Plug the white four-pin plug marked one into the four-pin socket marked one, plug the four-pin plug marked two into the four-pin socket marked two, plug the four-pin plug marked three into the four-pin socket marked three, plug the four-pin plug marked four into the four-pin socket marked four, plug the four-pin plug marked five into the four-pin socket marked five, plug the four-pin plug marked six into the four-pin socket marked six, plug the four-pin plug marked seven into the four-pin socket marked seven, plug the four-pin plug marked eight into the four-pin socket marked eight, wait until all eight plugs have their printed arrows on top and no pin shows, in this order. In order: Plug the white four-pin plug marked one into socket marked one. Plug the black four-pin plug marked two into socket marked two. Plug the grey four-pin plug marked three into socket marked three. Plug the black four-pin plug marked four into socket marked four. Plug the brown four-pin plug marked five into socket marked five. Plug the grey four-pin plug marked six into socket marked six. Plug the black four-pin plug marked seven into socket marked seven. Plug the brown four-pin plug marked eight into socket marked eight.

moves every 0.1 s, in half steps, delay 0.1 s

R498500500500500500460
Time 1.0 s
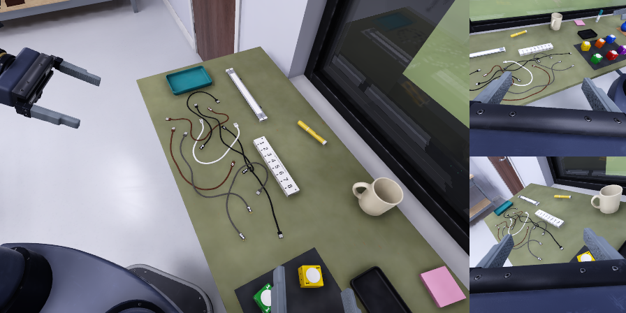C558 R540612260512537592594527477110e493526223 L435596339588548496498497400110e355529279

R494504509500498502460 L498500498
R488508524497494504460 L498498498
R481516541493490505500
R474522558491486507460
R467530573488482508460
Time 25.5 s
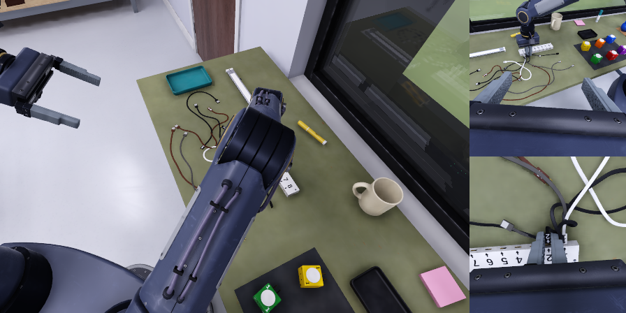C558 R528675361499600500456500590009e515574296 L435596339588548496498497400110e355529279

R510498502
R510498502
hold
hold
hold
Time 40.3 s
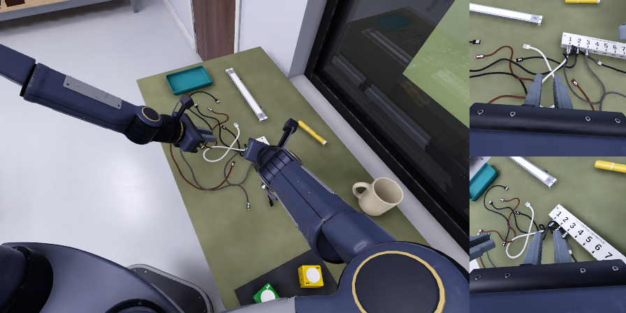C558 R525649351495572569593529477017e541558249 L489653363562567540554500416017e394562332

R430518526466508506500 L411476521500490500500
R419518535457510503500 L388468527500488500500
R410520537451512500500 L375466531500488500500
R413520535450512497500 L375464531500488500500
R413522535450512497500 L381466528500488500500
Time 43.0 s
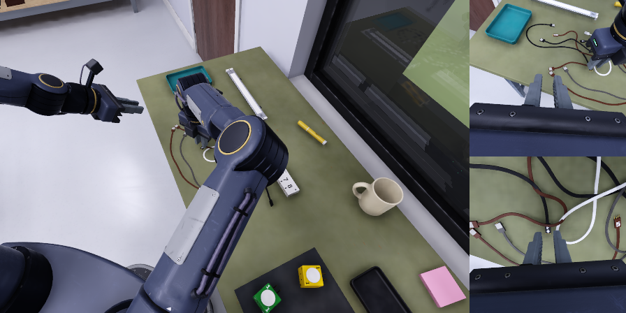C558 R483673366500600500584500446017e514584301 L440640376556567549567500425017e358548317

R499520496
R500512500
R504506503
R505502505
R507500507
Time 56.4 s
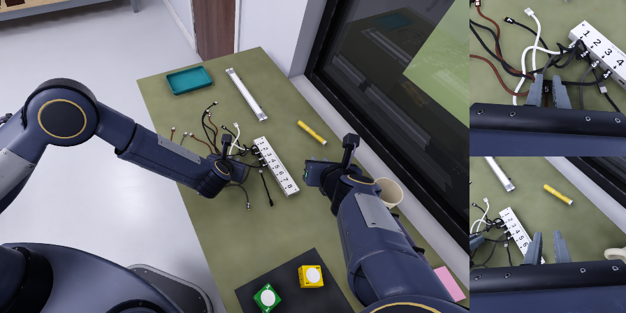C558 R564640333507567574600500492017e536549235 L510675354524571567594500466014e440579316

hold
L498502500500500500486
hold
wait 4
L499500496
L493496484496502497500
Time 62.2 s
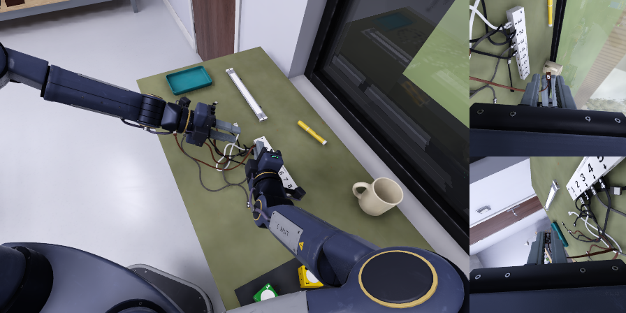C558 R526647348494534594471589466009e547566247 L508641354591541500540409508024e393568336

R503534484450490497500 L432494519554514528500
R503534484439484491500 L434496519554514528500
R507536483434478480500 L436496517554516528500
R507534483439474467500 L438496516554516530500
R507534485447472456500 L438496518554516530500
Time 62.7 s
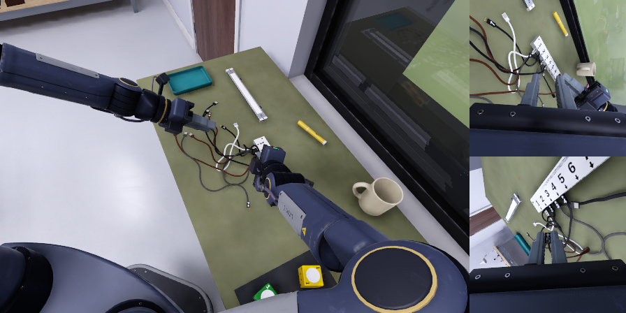C558 R528657344489574566486564425009e542560250 L491639359580559513559430460024e388553326

R504530489457474444500 L434498519554514530500
R506526491466478437500 L434500519550514529500
R505518493475482437500 L438498516544514526500
R505518493480484438500 L443498512541512523500
R505522493483488434500 L441500514537510523500
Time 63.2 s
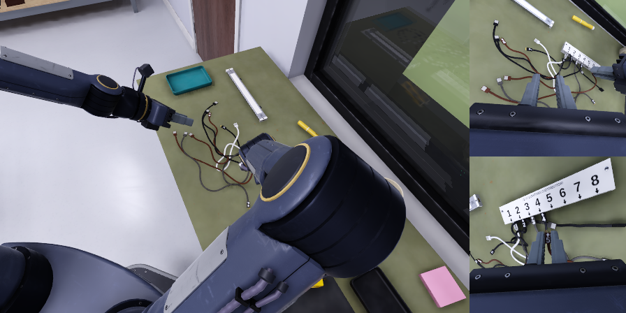C558 R530665342522590538528531409009e518550273 L474639364566567533564472428024e381547321

R507524495485490432500 L440502516533510520500
R506522499488494441500 L449502515526508515500
R508524501490496452500 L458502511518506511500
R511526504495498471500 L477498504
R515526505498498487500
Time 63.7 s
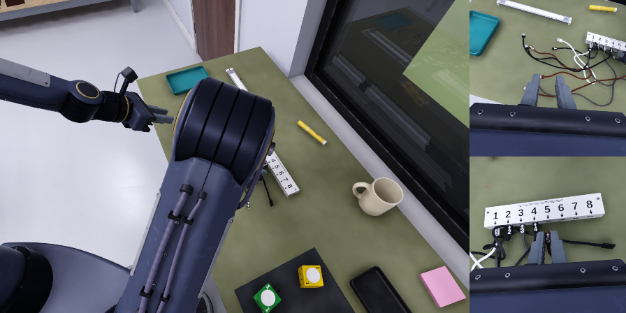C558 R532671342562572531543501410009e502558292 L461640368560567545560499420024e374546319

R512516502
hold
R498498498500500500500 L498500498
hold
hold
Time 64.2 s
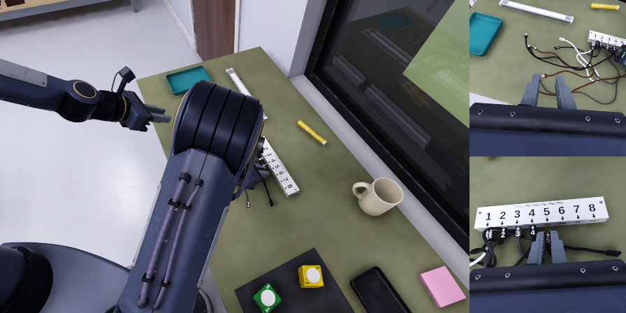C558 R534673343564570531544500410009e502560294 L461640368559567544560499420024e374546319

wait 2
R501500496
L503498496
hold
R500500498 L500500498
hold
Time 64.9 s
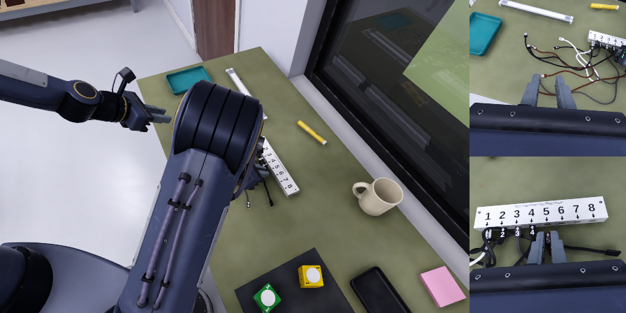C558 R534674343564570531544500410009e502560294 L461640368559567544560499420024e374546320

hold
hold
hold
hold
R504498501
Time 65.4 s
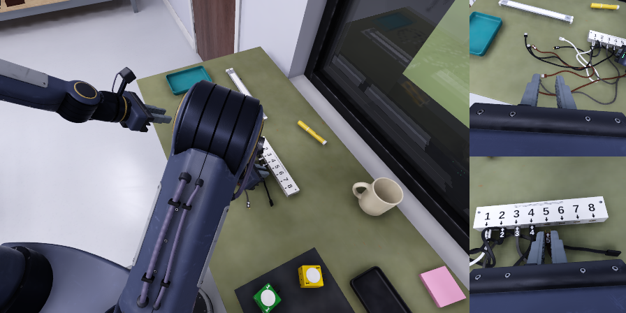C558 R534674343564570531544500410009e502560294 L461640368559567544560499420024e374546320

R510496504
R510496504
R508498501
R506500501
R504500501
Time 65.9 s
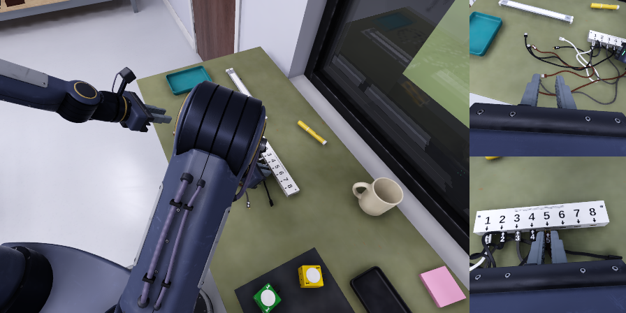C558 R536673344564570531544500410009e503561294 L461640368559567544560499420024e374546320

R506500501
R508498501
R508498501
hold
hold
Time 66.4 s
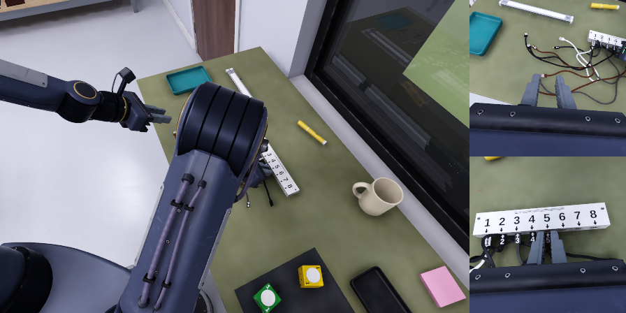C558 R537673344564571531544500410009e504561293 L461640368559567544560499420024e374546320

hold
R508498501
R510500502
R513500504
R513498504 L500498498
hold
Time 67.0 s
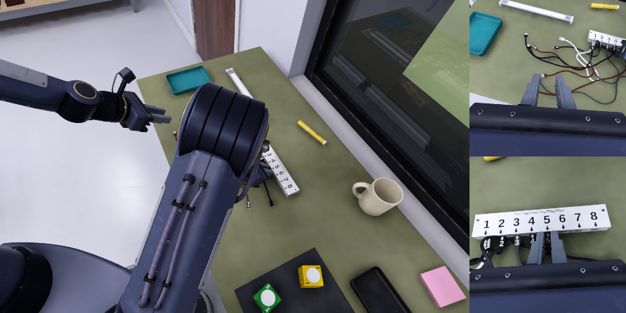C558 R538674344563571530544499410009e504561293 L461640368559567544560499420024e374546320

hold
R506498501
R501496496
R499496496
hold
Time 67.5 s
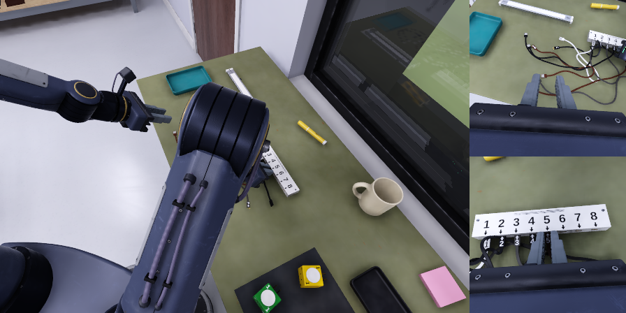C558 R538674344564571531544500410009e504561293 L461640369559567544560499420024e374546320

hold
R499498496500500498515 L498498498500500500494
R499498496500500498508
R499498496500502500500
hold
hold
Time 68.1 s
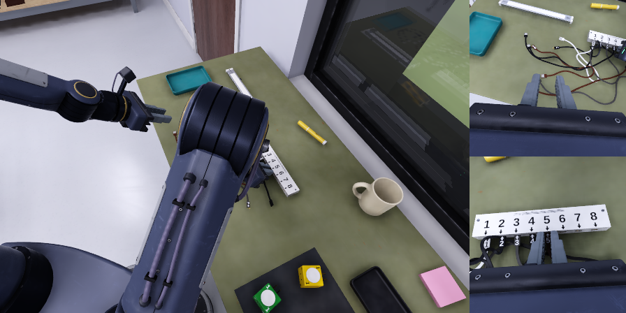C558 R538674344564570531543500410015e504561293 L461640368559567544560499420018e374546319

hold
R494488497 L507502493500502500500
R489470492 L521508483498508502500
R499454484499496504500 L536514470496516501500
R520446477498490510500 L547518462492522501500
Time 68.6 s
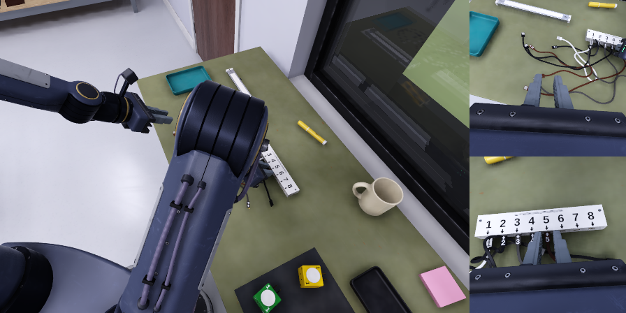C558 R536670343564571531544500410017e504556290 L464641366561568541557499418018e377547321

R548446472497480516500 L561522454490532500500
R568452471496470522500 L570526447489542502500
R578456473500462522500 L571528443492550501500
R581458476505454517500 L569528443494556499500
R575460475508450510500 L562526448496558497500
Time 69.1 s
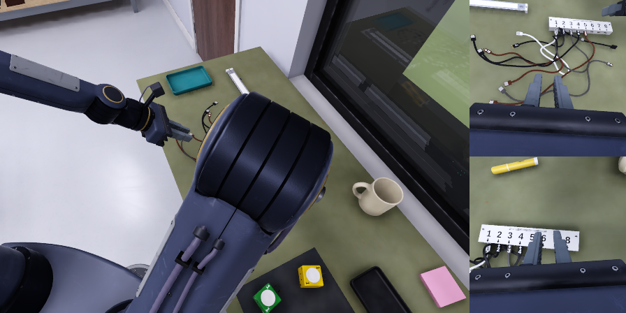C558 R552657337543579543564507423017e516544267 L481648353570571512525492403018e389553326

R571464476510452502500 L559522453498556498500
R565464477513454496500 L555520455501554496500
R572460474514452490500e569524406 L553522454503558494500
R574458472515452484500 L555522453503562492500
R569460478513456482500 L555522453503564492500
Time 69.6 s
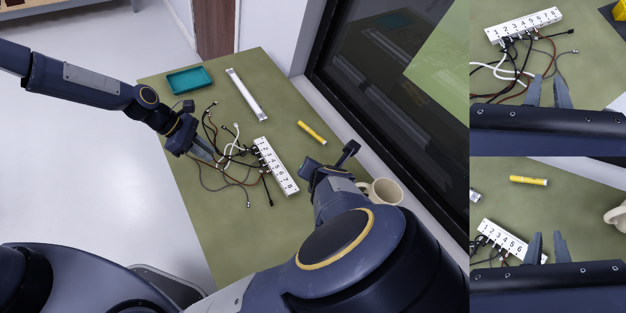C558 R571647330520574564591511460017e533548243 L497654341568569475472492404018e403566332

R563464478509466481500 L555522451503562492500
R552470483507476485500 L555524451503560492500
R537478484504484490500 L551524454503556492500
R520488491503492494500 L546526455503550494500
L539526462503538496500
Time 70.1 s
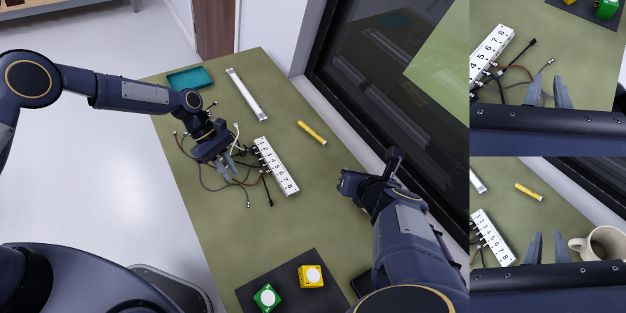C558 R585640325512567573599500484017e537551237 L512661329549566443425498434018e423585332

L528528470501526496500
R496496497500500500500 L516524476500516498500
L506512489
L501502496
R498498500
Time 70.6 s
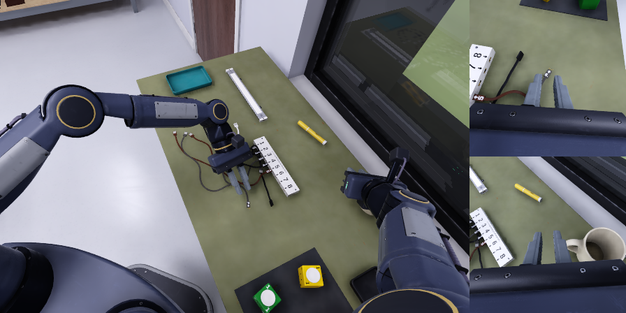C558 R585640325512567573599500484017e537551237 L517667323539566436415500448018e431593329

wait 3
R496498499 L496498499
R496496501 L496496501
hold
L496498499
hold
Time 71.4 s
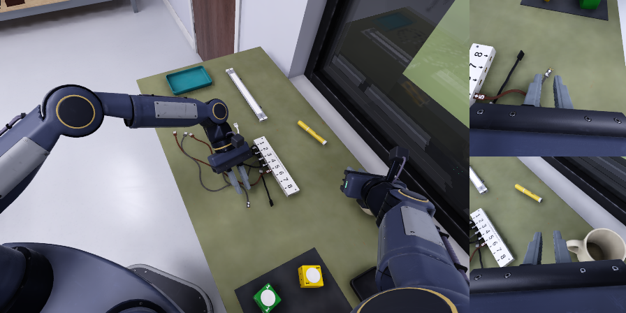C558 R585640326512567573599500484017e537551237 L517667323539566436415500447018e431593329

L498498498500502500505
L504506490
L510516477
L513524470500502500500
L516528466
L513526474
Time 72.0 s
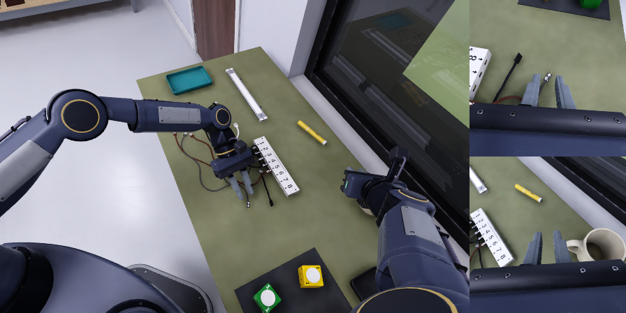C558 R585640326512567573599500484017e537551237 L520671319538566436414499449023e434596327

L507520481
L502510490
L499502496
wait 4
L498500498
hold
hold
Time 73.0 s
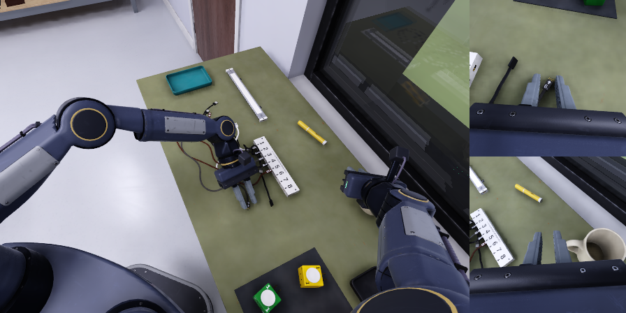C558 R585640326512567573599500484017e537551237 L522675316538566436414500449023e435598326

L498500498500500500496
hold
L498500498500500500496
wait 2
L496500497500502500496
hold
L496500497500500500496
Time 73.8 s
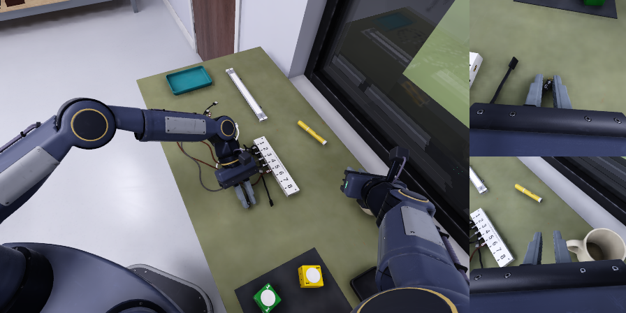C558 R585640326512567573599500484017e537551237 L522675316538566435414500449015e436598326

hold
L496500497500500500497
hold
L496500497500500500497
hold
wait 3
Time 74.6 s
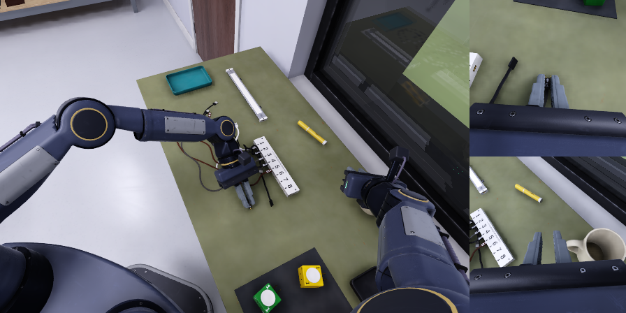C558 R585640326512567573599500484017e537551237 L522675315538566435414500449009e435598326

L498484500500496500495
L500468502500490500500
L504458511501474496500e467454517
L509464518501458496500e454448520
R496498499 L516472527499442496500
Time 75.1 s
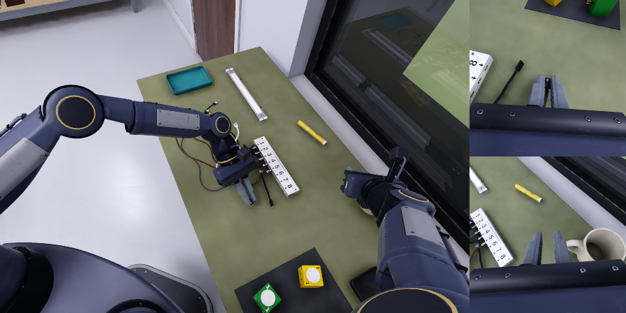C558 R585640326512567573599500484017e537551237 L523668318550566444425501434009e429589329

L518482534498432498500
L520490538496426499500
L520494538496424499500
L520500538498424502500
L520504536498424502500
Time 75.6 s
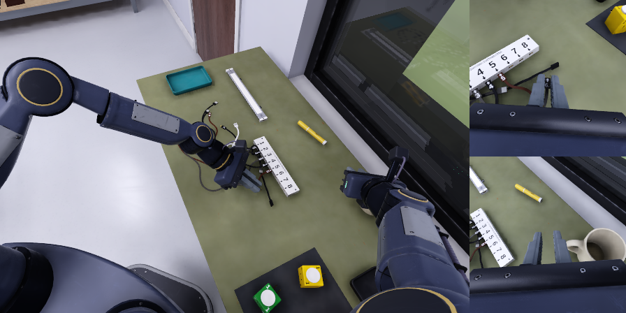C558 R585640326512567573599500484017e537551237 L529666327575564484481498402009e423579330

L520508536500426502500
L520512534501430504500
L521514528503438505500
L523516522506452503500
L522522516504472501500
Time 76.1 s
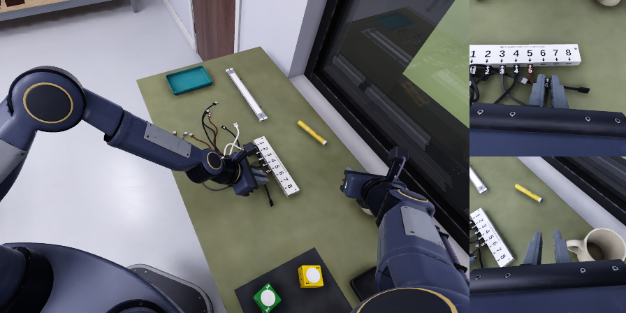C558 R585640326512567573599500484017e537551237 L534670335569567528538499407009e437576317

L520522512502486500500
L511514506
hold
L498498500
hold
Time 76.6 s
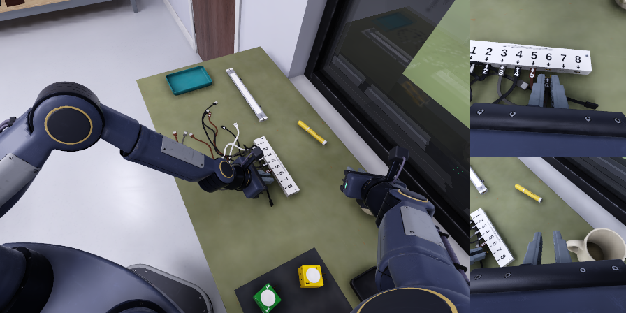C558 R585640326512567573599500484017e537551237 L538673337567567532543500410009e441580314

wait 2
L502498500
L508498503
L508498503
L504498503
L502498500
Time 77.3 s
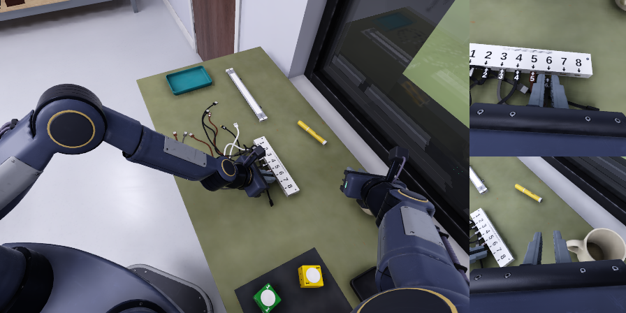C558 R585640326512567573599500484017e537551237 L539673338567567532543500410009e443580313

L504498501
L506498503
L506498503
L506498503
hold
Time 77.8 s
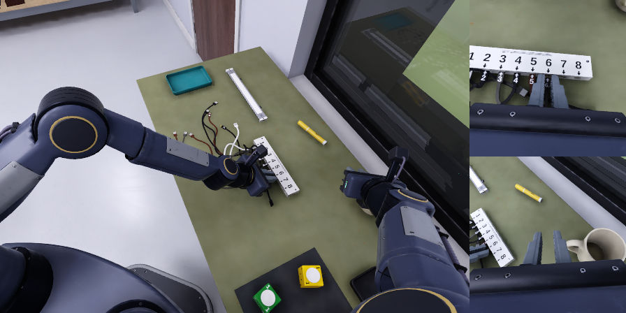C558 R585640326512567573599500484017e537551237 L540673338567567532543500410009e444580311

hold
hold
L504498503
L508498503
L510498504
L510496504
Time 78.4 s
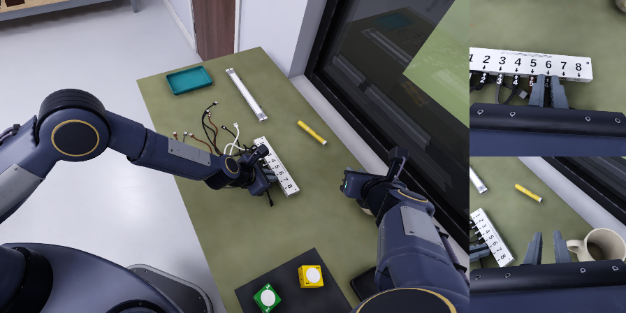C558 R585640326512567573599500484017e537551237 L541673339567567532543500410009e446580309

hold
hold
L502498500
L496496497
hold
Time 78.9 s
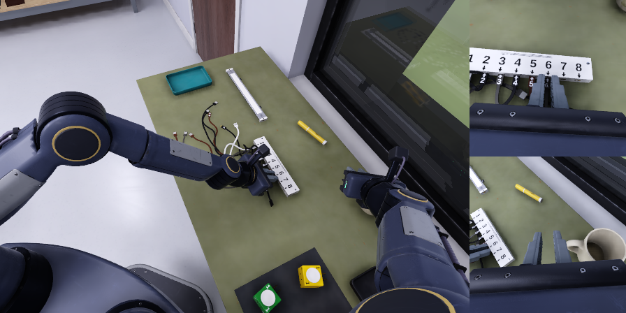C558 R585640326512567573599500484017e537551237 L541673339567567532543500410009e445580310

hold
R496496497
hold
L496498497500500500514
L496498497500500500508
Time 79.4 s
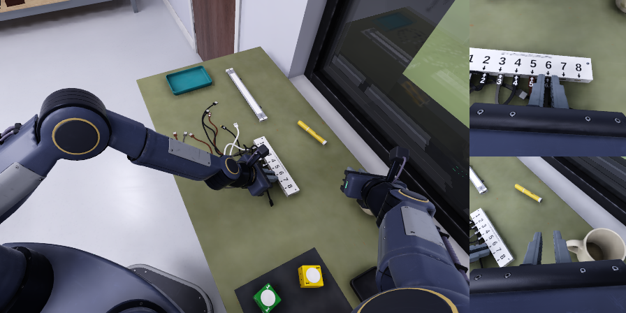C558 R585640326512567573599500484017e537551237 L541673339567567532543500410009e445580310

hold
hold
hold
hold
R496498501 L496496497
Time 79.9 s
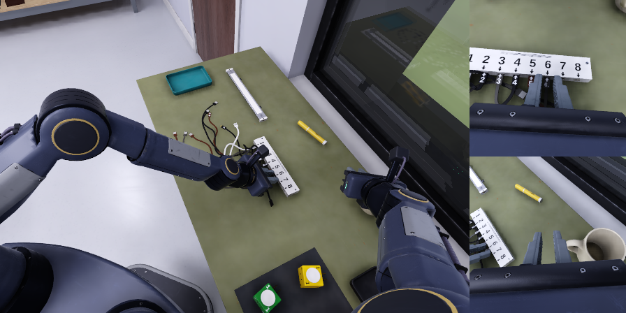C558 R585640325512567573599500484017e537551237 L541673338567567532543500410017e445580310

R484502509500496500500 L489482494
R468506519500492500500 L477466492
R454510531500486500500 L457456501
R442512539500482500500 L438454507500498500500
R431516549502474502500 L417454522500496500500e431448535
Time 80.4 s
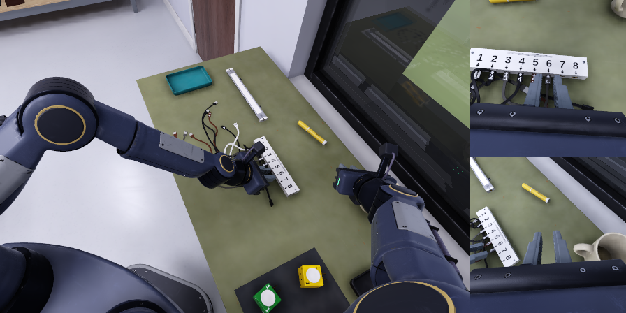C558 R578642331506567574600500492017e538552240 L535666338567567533544500410017e436571314

R424518554502468502500 L405458532500494500500e422452537
R421520555500466502500 L395462541498492500500e414456538
R415520558500462500500 L389462544498490500500e407458532
R417520557500462500500 L391464544500490500500e409460523
R415522558500460500500 L389464546500490500500
